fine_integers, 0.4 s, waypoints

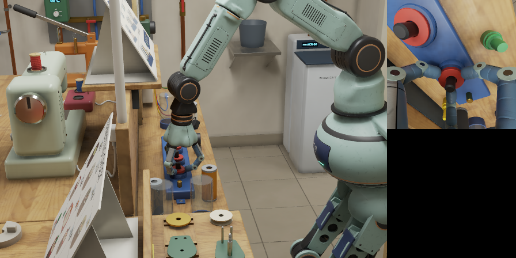R 518 107 16, 8 -1 -100, -45 89 -5, 35, tips 0 -26 132, 21 12 132, -22 12 132. Base. Camera 603 1614 747, -8 -92 -37, -100 9 -2
51817,10696,1604,-7152,29795,-494,3459,0,-2633,13233,2108,1226,13208,-2207,1210,13245,0,0,0

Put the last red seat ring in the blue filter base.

51770,10685,1611,-7150,29789,-494,4775,0,-3385,13449,2874,1676,13375,-2901,1650,13382,-10,7,0
